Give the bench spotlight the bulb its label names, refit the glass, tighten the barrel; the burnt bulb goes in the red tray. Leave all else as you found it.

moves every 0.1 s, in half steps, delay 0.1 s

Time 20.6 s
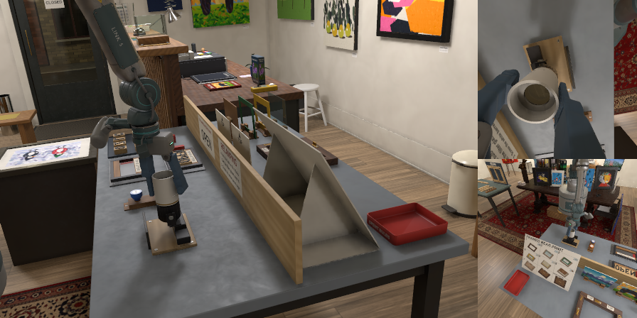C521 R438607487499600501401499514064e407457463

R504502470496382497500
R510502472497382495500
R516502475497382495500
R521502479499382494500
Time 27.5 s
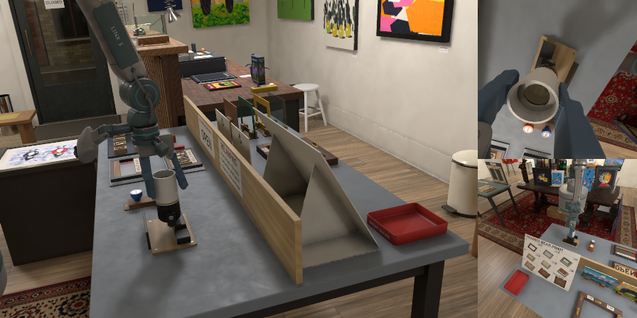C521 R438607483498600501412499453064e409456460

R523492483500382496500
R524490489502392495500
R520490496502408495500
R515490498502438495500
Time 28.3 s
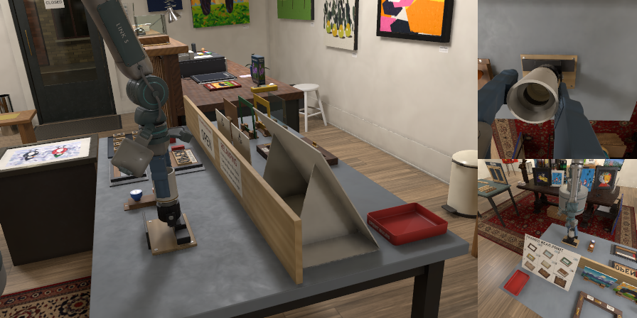C521 R445605479500600500501500400066e411455456

hold
hold
R497484499
R499464498
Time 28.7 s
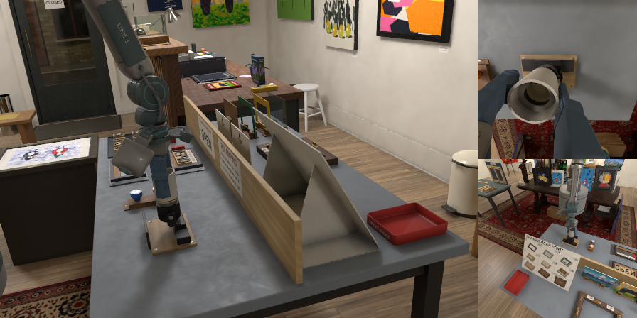C521 R445605479500600500501500400064e411455457

R499440498
R498432496500502500500
R500432488500510500500
R503448476500524500500
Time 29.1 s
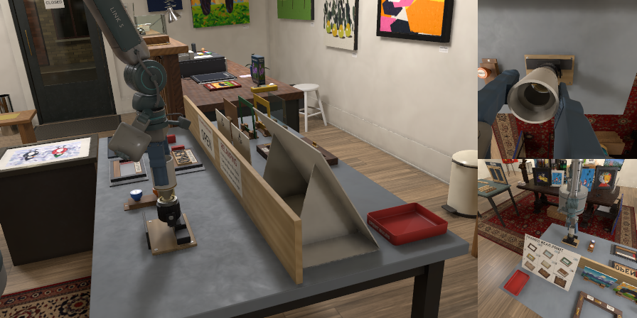C521 R445595479500600500500500400064e406448453

R509486454500550500500
R514526435500574500500
R520558416501592502500
R523572414501598502500
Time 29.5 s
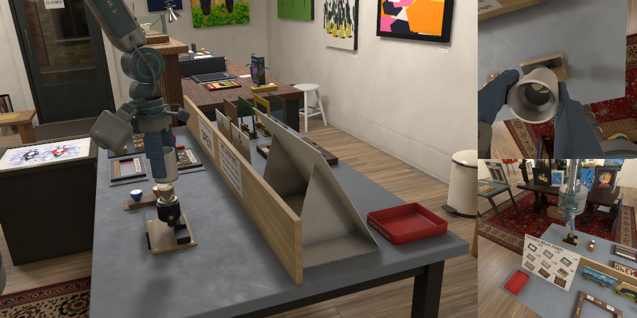C521 R446591471501600500469500405064e406444448

R522586424500590500500
R517598440499574498500
R512610459499554498500
R509612475500536500500
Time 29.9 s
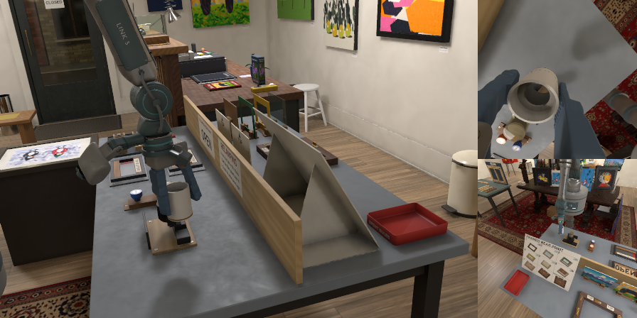C521 R451607456500600500419500441064e419455442

R504600486500518500500
R501580493501508497500
R498552496501502497500
R498530501
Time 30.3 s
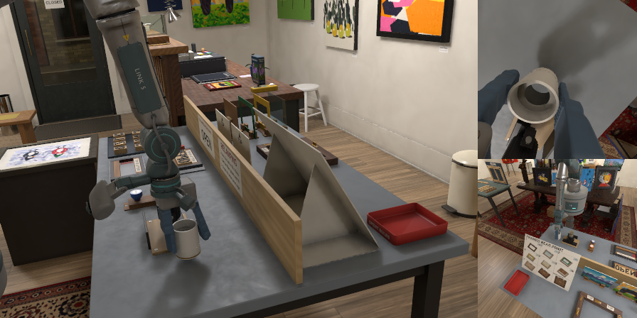C521 R452628452499600500410499456064e428472443

R498512501
R498506501500500500514
hold
hold
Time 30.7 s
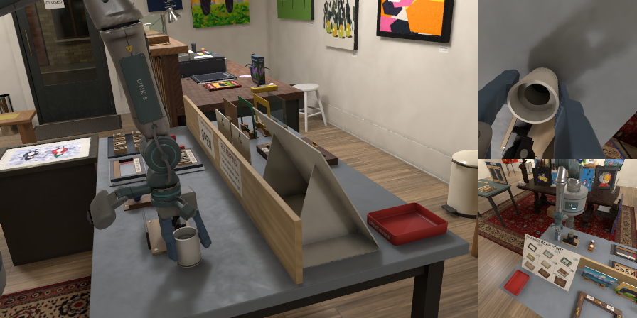C521 R452631452500600500410500457064e429475443

hold
hold
hold
hold
hold
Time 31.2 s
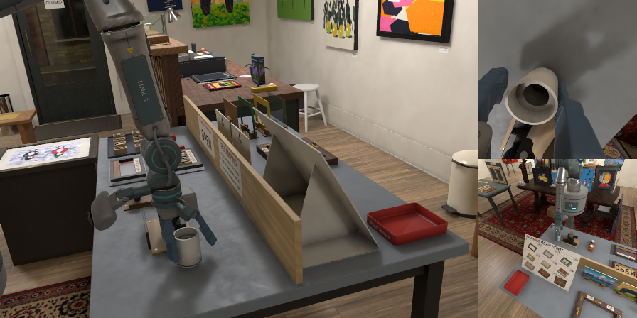C521 R452632452500600500410500457078e430476443

R496500502
hold
hold
hold
R496478497
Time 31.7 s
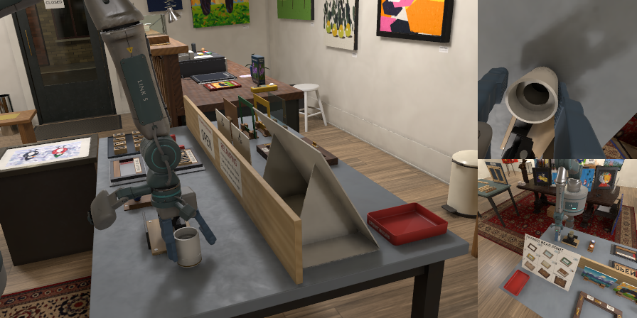C521 R452632452500600500410500457078e430476444

R493452495
R493416495
R493396499500502500500
R493390513500514500500
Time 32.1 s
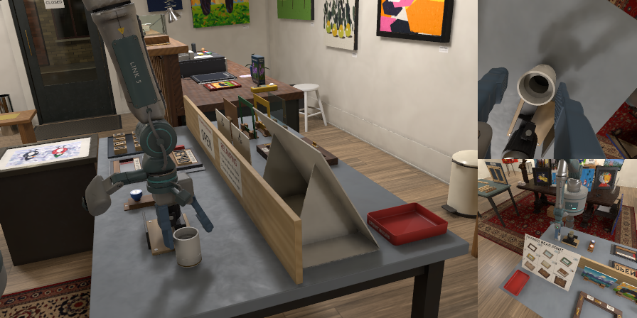C521 R451620451500600500410500457078e426468442

R487400530500532500500
R477424558500562500500
R470446583501590502480
R470462594501606502500
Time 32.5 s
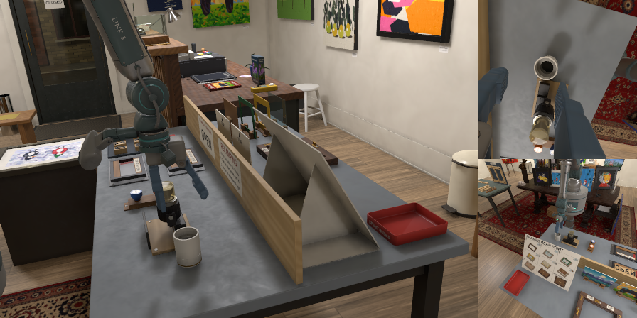C521 R449601459501600500401501486078e415451442

R475468596501610502500
R480468593501610502500
R483470589503610501500
R488470582502606499500
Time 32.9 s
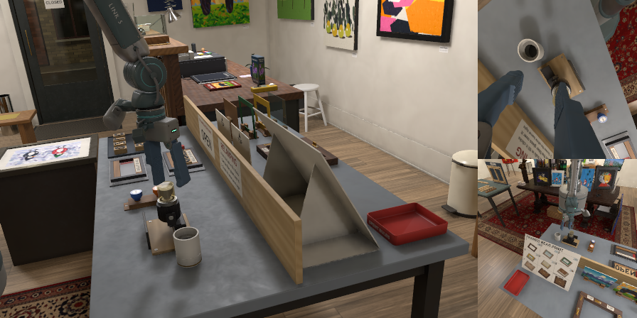C521 R445594478500600499419500559058e407448452

R489480570502598499500
R493510550503574501500
R496542530503546501500
R498568513502522499500
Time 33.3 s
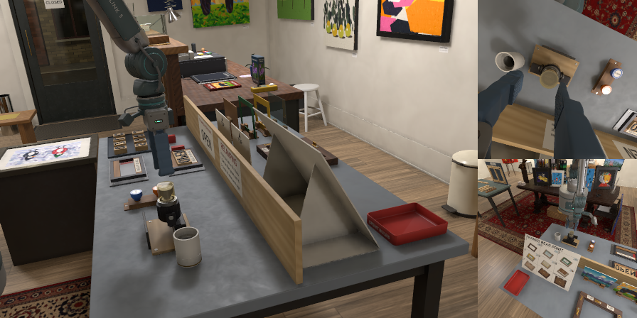C521 R443593491499600499467501594058e403448459

R498574501
R499560494
R501536490
R501516493
